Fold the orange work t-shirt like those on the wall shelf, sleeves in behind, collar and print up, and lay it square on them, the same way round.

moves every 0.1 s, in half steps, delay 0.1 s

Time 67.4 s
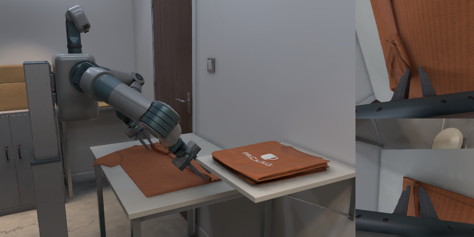C513 R530646584560575527432566469024e485558490 L457645690549584523424554465023e429557752

R428444472483500536505 L461452492488500526507
R430446471483500539500 L464450492487500527500
R432446474483500539505 L465450496488500529505
R438448474482500540500 L468450496488500529500e484420524
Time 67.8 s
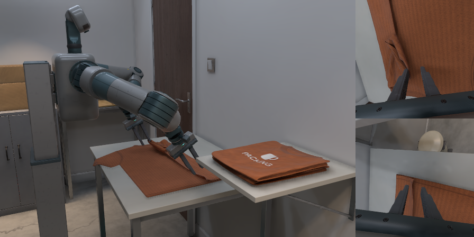C513 R520637579545587520421549464040e484549487 L452638688537592517417540462039e428547756

R441450477483500539504 L467450499488500529505e481420521
R448452479483500539500e508478503 L469450501487500527500e474418522
R456456483483500536500e519472515 L471452504487500525500
R465464488487500530500 L477460504489500520500
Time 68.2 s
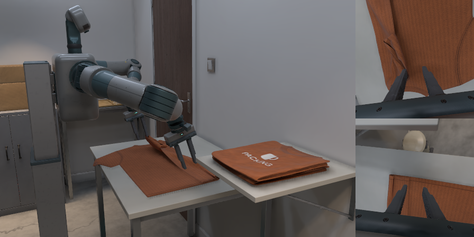C513 R511630575526596511413528461044e484544486 L447630688522597510412524460044e425535759

R475472493488500523500 L484470503492500515500
L491482502495500510500
R492490499497500508503 L496490501498500504503
hold
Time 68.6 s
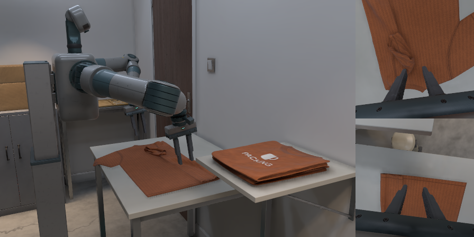C513 R507626574514599506410515459044e486540488 L445626689514599506410515459044e421527762

R497498500500500500500
hold
hold
hold
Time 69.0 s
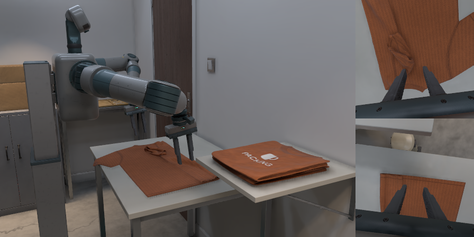C513 R507626574513599506410514459047e487540488 L445625689514599506410515459047e421527762

hold
B496500500
B486500500
B471500500
B456500500
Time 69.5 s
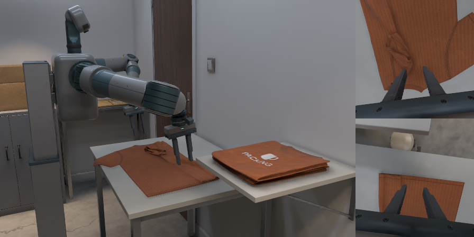C513 R505626573513599505410514459047e485540487 L443626688513599506410514459047e419527761

B444500500
B438500500
L497500500500500500500 B438500500
B443500499
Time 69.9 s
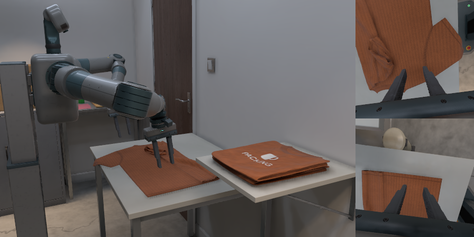C513 R483625563513599506410515459047e465540478 L420625677514599506410515459047e401527752

B452500499
B465500500
B481500500
hold
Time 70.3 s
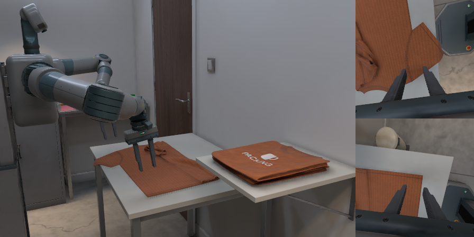C513 R466625555513599506410515459047e447540470 L404625670513599506410515459047e382527744

L503500503
hold
hold
hold
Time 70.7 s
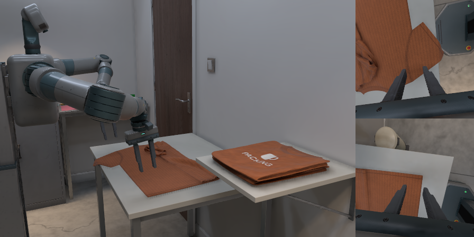C513 R468626556513599505410514459047e446540470 L405626670513599506410514459047e381527743

hold
hold
hold
hold
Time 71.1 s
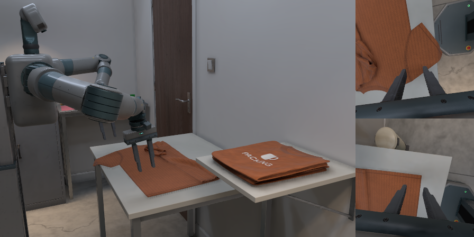C513 R466625555513599506410514459047e446540469 L404625670513599506410515459047e381527743

hold
hold
hold
R504498505 L503498503
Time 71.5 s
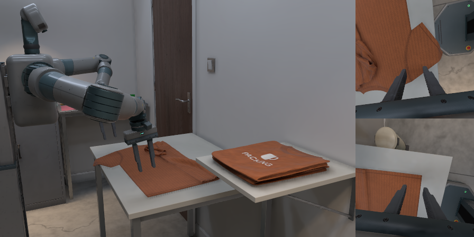C513 R467626555513599506410514459047e446540470 L404626670513599506410514459047e381527743

R516498510 L512500508
R535500520500500503500 L527500513498500501500
R556502528498500504497 L543500519498500504500
R572506538498500504500 L558502524497500505500
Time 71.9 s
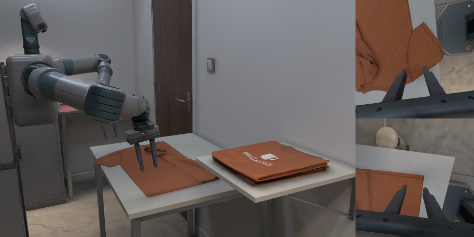C513 R470626557512599506410514459046e447540471 L407626671513599505410514459047e380526743

R585510543497500505500 L567504529497500505503e500486497
R590514546 L573506532497500505500e503484497
R594516548497500505497 L574508531497500505500
R593518546498500504500 L573510532497500505500
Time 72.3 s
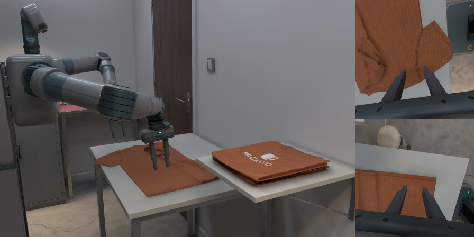C513 R483628563509600504409510459041e454542479 L418627676509600504409510459050e380524744

R593520546498500504500 L573512532498500504500
R590522546498500504500 L573512532498500504500
R590524546498500504500e545512583 L574512531498500504500
R588528546497500505500 L573514529497502505500
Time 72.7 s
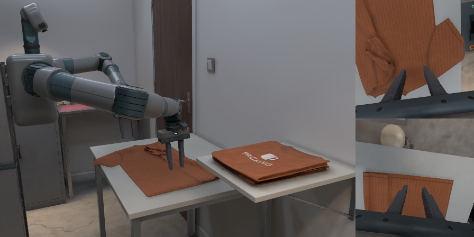C513 R499631571505600503409506459041e462544491 L430629681506600503409506459050e382524742

R589530545 L573516529e530512477
R588534546497500503500 L573520529498500504500
R586538544497500503500e534528600 L570524529498500504500
R578540541497500503500e530526601 L566524527498500504500
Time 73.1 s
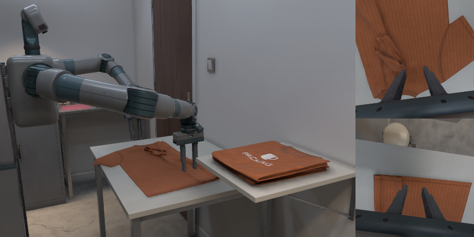C513 R513637578502600501409502459041e468547504 L442632685502600501409503459050e386526739

R568538536e524526595 L558522524
R551532528498500501500e515522572 L543520519498500501500
R535520520 L529512512
R518510511 L514506507
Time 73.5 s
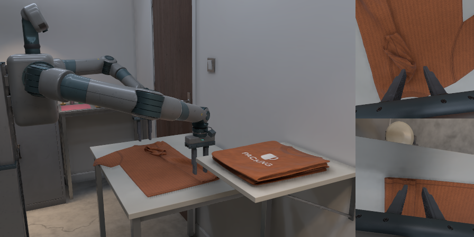C513 R524643584500600500409500459041e472550519 L451636689500600500409500459050e391528736

L505500503500500500500
hold
R499498498
L497500500
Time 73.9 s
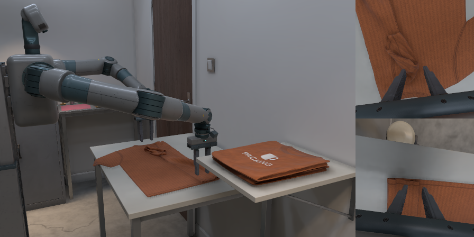C513 R526644585500600500409500459041e473551522 L452636690500600500409500459050e391530735

hold
hold
R497498500
L496498498
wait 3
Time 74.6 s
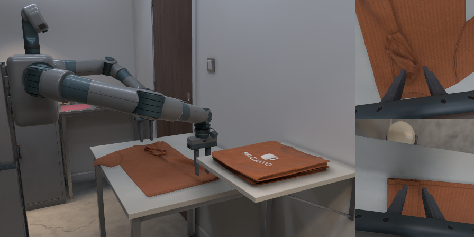C513 R526644585500600500409500459041e473551522 L452636689500600500409500459050e391530735

R497500500 L497500508
R497504500 L493504517
R497510503 L489512530
R497514503 L487518540
R497518503 L486524542
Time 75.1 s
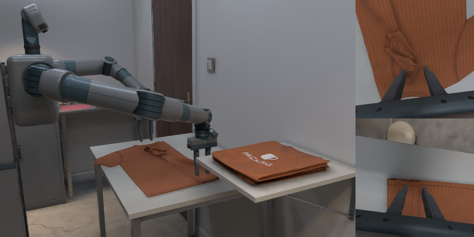C513 R526645584500600500409500459041e473552522 L452637691500600500409500459050e390530736

R496520501 L489528536
R496520501 L491534523
R497520500 L495540512
R497520500 L494546505
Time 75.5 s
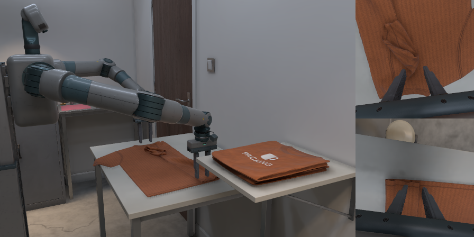C513 R526649585500600500409500459041e473554523 L450642697500600500409500459050e387533739

R497520500 L497548503
R497516500 L498542501
R498512501 L498534501
L497520500
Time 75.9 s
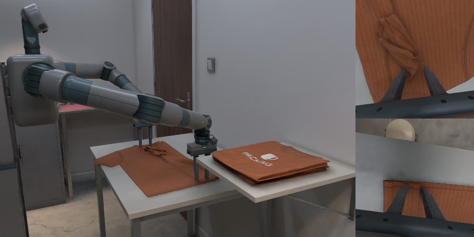C513 R526652585500600500409500459041e473556524 L450649698500600500409500459050e388538738

hold
hold
hold
hold
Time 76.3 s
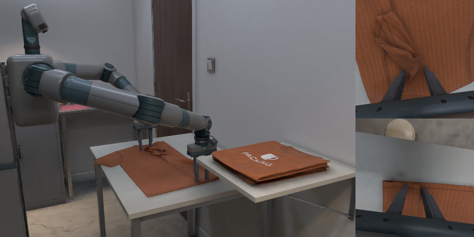C513 R526653585500600500409500459041e473556524 L450652698500600500409500459050e388540738

R497500500 L500500500
R497500500501500502495 L500502500500500500494
R501500502 L501502502
R504500502500500500493 L504500502500500500489
R505500503500500500500 L504498502
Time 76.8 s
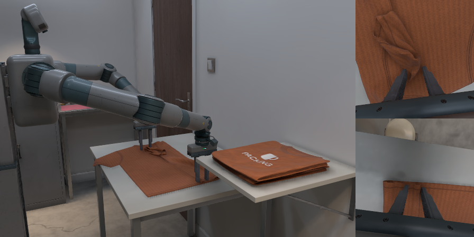C513 R526653585500600500409500459029e472557524 L450652698500600500409500459037e388540737

R505500503500500500496 L504498502502500499490
R505500503 L503498503502500499490
R504500502500500500494 L503498503500500500496
R504500502 L504498502
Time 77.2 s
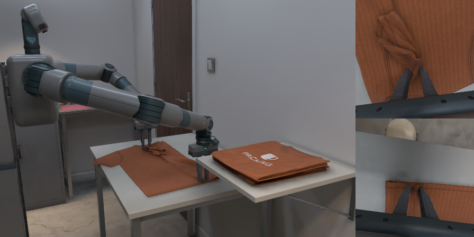C513 R527653586500600500409500459019e473557526 L451652699500600500409500459023e389540737

R504500502500500500495 L504498502500500500493
R505500503 L504498502
R505500503500500500496 L503498503500500500494
R504500505 L503498503
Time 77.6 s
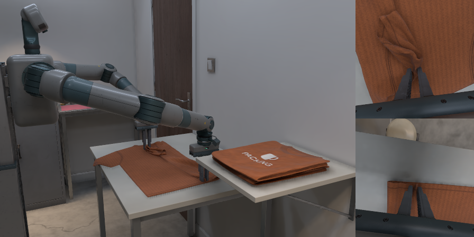C513 R528653586500600500409500459010e473557527 L452652699500600500409500459011e389540737

R503500503 L503498503
hold
R500500500
L500500500
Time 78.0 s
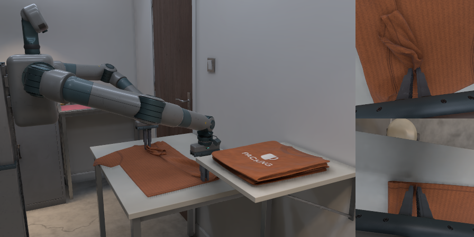C513 R529653587500600500409500459010e473557528 L453652699500600500409500459010e389541737

R500500500500500500497 L500500500502500499497
L500500500502500499497
L500498500
hold
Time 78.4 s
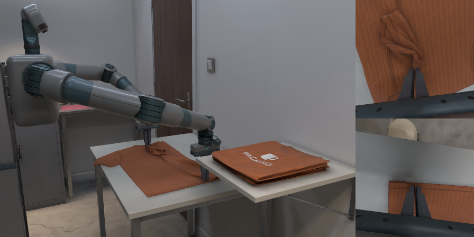C513 R530653587500600500409500459006e473557528 L453652700500600501409500459005e390541736

hold
L498498501500500500495
hold
hold
hold
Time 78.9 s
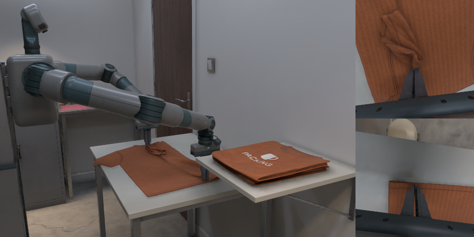C513 R530653587500600500409500459006e473557528 L453652700500600501409500459002e390541736

hold
hold
hold
hold
hold
L499498498
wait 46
R499496498 L498494501
R500494500 L500486500499500498500
R501488502500500497500 L503474503
R504482502 L507462505500500497500
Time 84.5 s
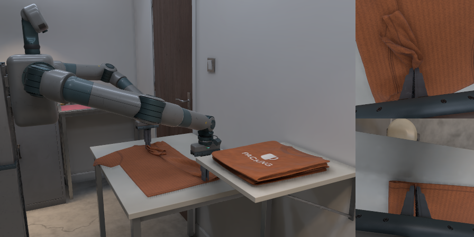C513 R530653587500600500409500459005e473557528 L453651700500600500409501459002e390540736

R504474502500500494500 L512450508502500496500e503472500
R507470502503500495500 L516444510502500496500e503468500
R510468502503500495495e503480497 L520440511502500496500e503466500
R511470504503500495500e504486505 L523442512502500496500e502470499
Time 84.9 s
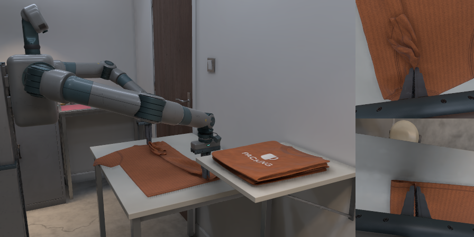C513 R531649587502600501409503459005e473556527 L456644701503600501409503459002e389536737

R514470507502500493500e502482506 L526444512502500493500
R514472507503500492500 L529448515502500493500
R517474507503500492500 L533450516503498492500
R519472507503500492500 L540448518503498492500
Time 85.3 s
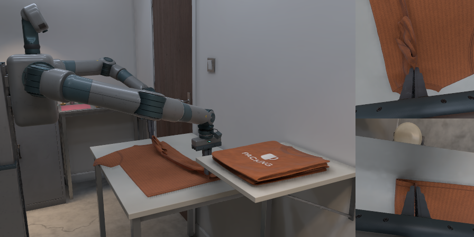C513 R533645588506600503409507459004e474553526 L460636703505600502409506459002e388531738

R522474507503500492500 L544452520503500492500
R523478509503500492500 L547456520503500492500
R525482510503500492500 L549462523503500492500
R525486510503500492500 L552466524503500492500
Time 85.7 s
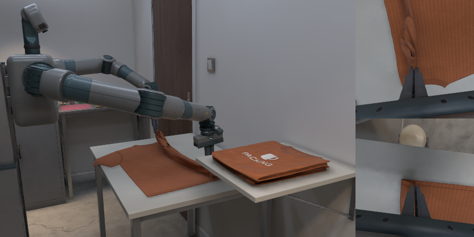C513 R537642589510599505409511459004e474551526 L467628706510599504409510459002e389528737

R526488512505500490500 L552476526505500490500
R528490510504500489500 L554482525506500489500
R529492512504500489500 L555488527506500489500
R529494512504500489500 L558488527505500488500
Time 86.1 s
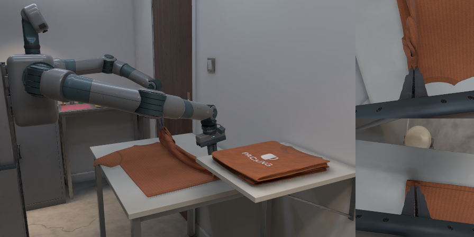C513 R542640591515599507410516459004e474551527 L476625710514599506410516459002e391527735

R527494513505500490500 L559490531505500488500e527506476
R527496513505500490500 L560492530505500488500e524508476
R529496512505500490500 L557496530506500489500
R529498512504500489500 L556498528506500489500
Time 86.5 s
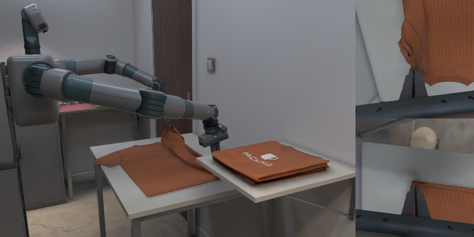C513 R547640593520598509411522460004e474551528 L486623715520598508411522460002e394527732

R528500510504500489500 L555504527505500490500
R526502512504500489500 L554510525504500489500
R526506512505500490500 L552520526504500489500
R526508512505500490500 L552524526505500488500
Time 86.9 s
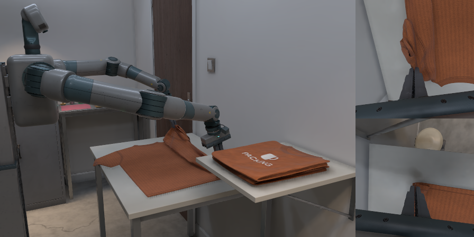C513 R551640595525596511412527460004e474553530 L495625719525596511412527460002e398530729

R523510512505500490500 L548526525505500490500
R519508510505500490500 L541526520505500490500
R514506507503500492500 L530520513
R508504503 L519516510503500495500
